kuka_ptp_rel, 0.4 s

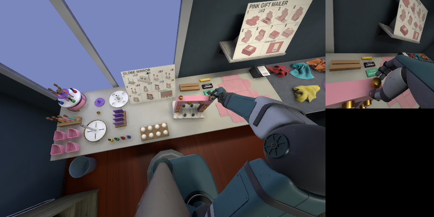R joints -60 34 109 -2 23, 335 526 273, -17 19 -97, 75 66 0, 36, tips 14 21 124, 24 72 125, 7 72 125. Torso joints 766. Base. Head 80 67. Camera -50 231 913, 7 38 -92, 99 -17 0

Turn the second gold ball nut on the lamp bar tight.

PTP_REL {A1 -2.28, A2 0.28, A3 -2.26, A4 2.37, A5 -37.82}
GRIP(35.7)
